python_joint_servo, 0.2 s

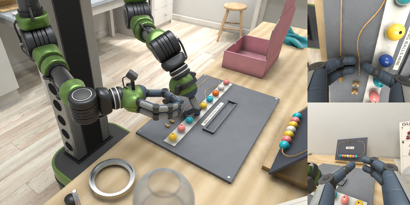R joints 17 -11 97 91 -77 -4, 559 -168 141, 94 34 0, 34 -94 0, 14, tips 0 -16 146, 12 15 147, -12 15 147. L joints -36 9 89 -26 -66 -138, 505 -39 0, 0 0 -100, 100 3 0, 12, tips 0 15 129, 12 -14 131, -12 -14 131. Torso joints 648. Base. Camera 824 -615 523, -49 65 -59, 80 60 0
right.servo_j([0.298, -0.189, 1.686, 1.585, -1.347, -0.075])
right.gripper.move(0.014)
right.move_thumb(0.000, -0.016, 0.146)
right.move_index(0.012, 0.015, 0.147)
right.move_middle(-0.012, 0.015, 0.147)
left.servo_j([-0.636, 0.155, 1.551, -0.447, -1.160, -2.408])
left.gripper.move(0.012)
left.move_thumb(0.000, 0.015, 0.129)
left.move_index(0.012, -0.014, 0.131)
left.move_middle(-0.012, -0.014, 0.131)
torso.move(0.648)
base.move(0.000, 0.000, 0.000)

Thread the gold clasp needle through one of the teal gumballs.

right.move_index(0.012, 0.015, 0.146)
right.move_middle(-0.012, 0.015, 0.146)
left.servo_j([-0.637, 0.155, 1.554, -0.445, -1.165, -2.410])
left.gripper.move(0.013)
left.move_thumb(0.000, 0.016, 0.130)
left.move_index(0.012, -0.015, 0.131)
